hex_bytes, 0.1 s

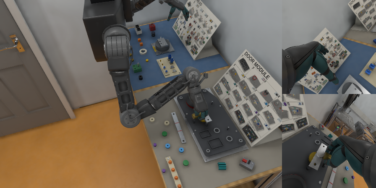R 224 984 663, -1 100 1, 32 1 -95, 22, tips 15 28 124, 24 65 126, 6 65 125, -10 42 56. L 172 843 1312, 0 100 0, -100 0 9, 96, tips 15 12 123, 21 -106 124, 4 -106 125, -13 -107 122. Base. Camera 1097, -6 77 64, 100 8 0

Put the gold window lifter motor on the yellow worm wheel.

7FD7EB809800800800ED7800800800800800800800800800800800800800800800800800800000800800800800800800800800800800800800800800800
